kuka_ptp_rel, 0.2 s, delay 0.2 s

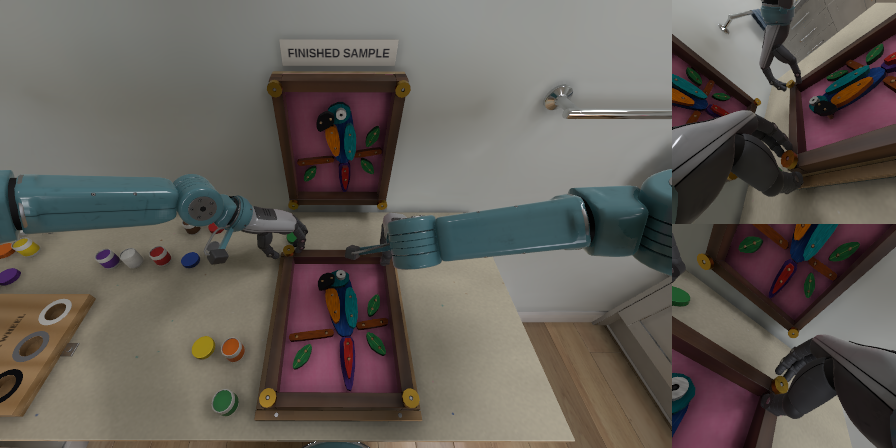R joints 90 30 -109 110 31 -78 107, 520 -112 61, 7 0 -100, 98 -17 7, 35, tips 21 21 125, 24 71 126, 6 71 126. L joints 96 40 -114 96 96 -24 -17, 523 110 61, 4 -6 -100, -42 90 -7, 34, tips 15 -22 124, 24 -71 125, 6 -72 125. Torso joints 261. Base. Head 0 49. Camera 165 1 553, 66 0 -75, 0 -100 0

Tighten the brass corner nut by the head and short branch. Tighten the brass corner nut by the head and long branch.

R: PTP_REL {A1 0.05, A2 0.41, A3 -0.12, A4 0.41, A5 -0.50, A6 0.32, A7 -0.25}
R: GRIP(32.3)
R: SET_thumb({thumb_x -2.3, thumb_y 1.0, thumb_z -0.1})
L: PTP_REL {A1 1.41, A2 -0.43, A3 -1.83, A4 0.33, A5 -1.82, A6 1.12, A7 3.36}
L: GRIP(34.5)
